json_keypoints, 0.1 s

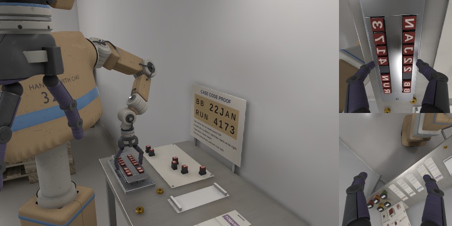R 338 -371 481, 0 0 -100, 0 100 0, 126, tips 0 -74 146, 0 74 147. L 111 347 44, 0 0 -100, 74 67 0, 91, tips 0 54 147, 0 -53 147. Base. Camera 580 -618 630, -26 92 -30, 96 28 0
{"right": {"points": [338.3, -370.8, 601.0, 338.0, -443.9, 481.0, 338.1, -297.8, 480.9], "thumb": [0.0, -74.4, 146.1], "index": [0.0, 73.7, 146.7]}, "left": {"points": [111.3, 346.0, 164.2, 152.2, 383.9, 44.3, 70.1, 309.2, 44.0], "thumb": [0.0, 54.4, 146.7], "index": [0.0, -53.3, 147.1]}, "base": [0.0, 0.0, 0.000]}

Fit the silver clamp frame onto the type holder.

{"right": {"points": [338.7, -371.0, 600.8, 338.3, -444.1, 480.9, 338.4, -298.0, 480.8], "index": [0.0, 73.6, 146.8]}, "left": {"points": [111.3, 345.7, 160.9, 146.8, 378.5, 41.1, 75.9, 313.8, 40.8], "thumb": [0.0, 24.0, 144.0], "index": [0.0, -7.7, 138.2]}, "base": [0.1, 0.0, 0.000]}
